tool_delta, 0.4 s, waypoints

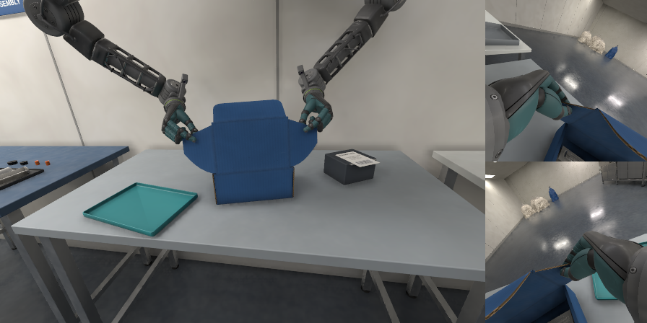R -145 162 606, 73 55 -40, -53 9 -84, 0, tips 14 41 124, 16 57 126, 6 44 74, -10 40 66. L 165 160 628, -67 55 -50, -64 -9 76, 0, tips 14 -41 124, 16 -57 125, 6 -43 74, -10 -40 66. Base. Camera 366, -2 37 93, 100 6 0

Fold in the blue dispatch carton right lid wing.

R504474509488496513501t501507497i502488496m500500495r500500495 L504525508512496486500t501495499i501510497m500500496r500500496
